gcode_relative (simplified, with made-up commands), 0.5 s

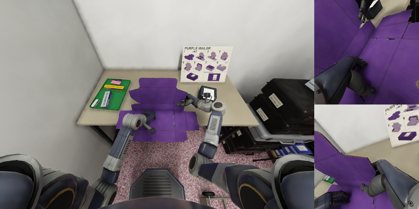R 544 -137 923, 0 90 -44, 100 -2 -5, 28, tips 15 27 124, 21 70 125, 4 70 125, -12 69 122, -28 71 109. L 446 45 817, 6 2 -100, -83 55 -4, 78, tips 14 -4 125, 21 -96 127, 4 -99 124, -12 -97 121, -28 -98 106. Base. Head 0 52. Camera 106 -2 1459, 62 0 -79, 0 -100 0

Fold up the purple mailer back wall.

T1 G91 G1 X-44.5 Y0.5 Z-14.5 A-2.0 B-17.5 C0.2 S30.5
T1 M100 (thumb) -0.1 2.2 -0.2
T1 M100 (index) 0.0 -1.0 -0.2
T1 M100 (middle) 0.1 -0.2 1.0
T1 M100 (ring) 0.0 1.3 -0.1
T1 M100 (little) 0.0 1.4 0.0
T2 G91 G1 X0.0 Y0.0 Z0.0 A0.0 B0.0 C0.0 S76.8
T2 M100 (thumb) 0.0 -1.6 0.2
T2 M100 (index) -0.4 0.6 0.1
